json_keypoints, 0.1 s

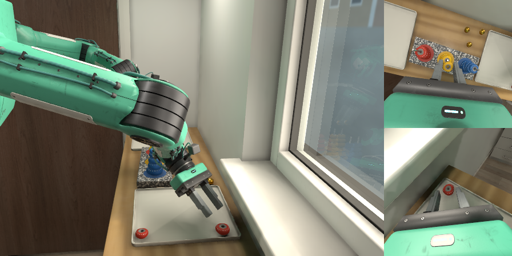R 617 -254 62, 40 -67 -62, -86 -52 1, 40. L 548 166 179, 43 -5 -90, -11 -99 1, 26. Base. Camera 304 -922 516, 33 89 -30, 94 -34 2
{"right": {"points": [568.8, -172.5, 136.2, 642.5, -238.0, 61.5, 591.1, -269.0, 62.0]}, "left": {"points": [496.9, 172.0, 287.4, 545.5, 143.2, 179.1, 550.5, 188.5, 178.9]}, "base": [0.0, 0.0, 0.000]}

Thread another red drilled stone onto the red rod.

{"right": {"points": [570.9, -175.6, 133.3, 644.7, -241.1, 58.7, 593.2, -272.0, 59.1]}, "left": {"points": [500.0, 171.6, 286.0, 549.0, 146.6, 177.7, 553.1, 184.2, 177.5]}, "base": [0.0, 0.1, 0.000]}
